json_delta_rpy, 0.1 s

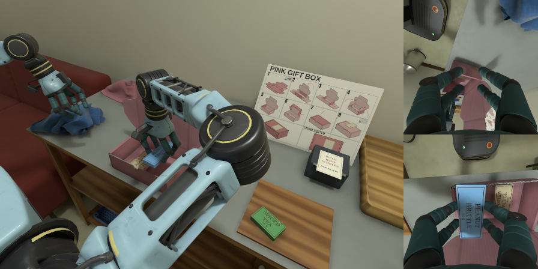R 453 -61 135, -1 -2 -100, 5 100 -2, 39, tips 19 -27 130, 19 28 131, -19 28 131, -19 -28 131. L 430 257 185, 19 -38 -91, 90 44 0, 26, tips 19 21 131, 19 -21 131, -19 -21 131, -19 21 131. Base. Camera 63 -389 614, 70 34 -63, 48 -88 5

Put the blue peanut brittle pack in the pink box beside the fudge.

{"right": {"position": {"x": 7.5, "y": 6.3, "z": -9.1}, "rotation": {"roll": 0.0, "pitch": 0.3, "yaw": 0.8}, "grip": 0.22}, "left": {"position": {"x": 0.1, "y": 0.4, "z": -0.1}}}
